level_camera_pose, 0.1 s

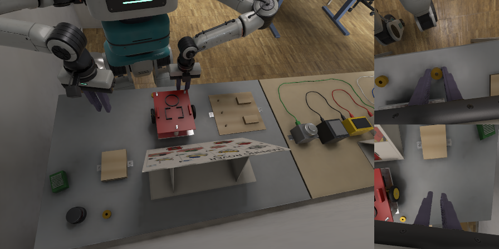R -229 553 342, 0 100 0, -100 0 6, 20. L 48 720 559, 0 100 0, 98 0 18, 26. Base. Camera 736, 9 88 46, 99 -10 0
R443638336500600500400500506020 L512680390500600500598500518026 B500500500

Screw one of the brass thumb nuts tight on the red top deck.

L512671389500600500598500520000
